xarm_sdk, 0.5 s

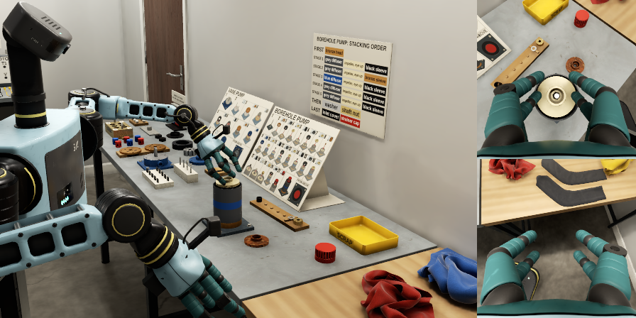R 476 -329 240, 60 22 -77, 34 -94 0, 56, tips 19 -36 131, 19 36 131, -19 36 131, -19 -36 131. L 423 480 174, 62 -18 -76, -28 -96 0, 35, tips 19 26 131, 19 -25 131, -19 -33 132, -19 33 132. Base. Camera 549 -1050 708, -6 95 -30, 100 7 0
right.set_servo_cartesian([476.4, -328.9, 240.3, -179.8, -39.9, 19.7])
right.set_gripper_position(430)
right.move_thumb(18.6, -36.5, 130.8)
right.move_index(18.6, 36.2, 131.1)
right.move_middle(-18.6, 36.0, 131.1)
right.move_ring(-18.6, -36.4, 131.1)
left.set_servo_cartesian([422.6, 479.8, 173.9, 179.9, -40.3, -15.9])
left.set_gripper_position(263)
left.move_thumb(18.6, 25.5, 131.3)
left.move_index(18.6, -25.2, 131.0)
left.move_middle(-18.6, -32.7, 132.3)
left.move_ring(-18.6, 32.7, 132.3)
base.move(0.0, 0.0, 0.0)

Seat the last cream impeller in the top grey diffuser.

right.set_servo_cartesian([476.4, -328.9, 240.2, -179.8, -39.9, 19.7])
right.set_gripper_position(434)
right.move_thumb(18.6, -36.7, 130.8)
right.move_index(18.6, 36.9, 130.8)
right.move_middle(-18.6, 36.9, 130.9)
right.move_ring(-18.6, -36.1, 131.3)
left.set_servo_cartesian([422.2, 479.6, 163.0, 179.9, -40.2, -15.9])
left.set_gripper_position(266)
left.move_thumb(18.6, 25.7, 131.3)
left.move_index(18.6, -25.2, 131.1)
left.move_middle(-18.6, 1.9, 119.8)
left.move_ring(-18.6, -1.8, 119.8)
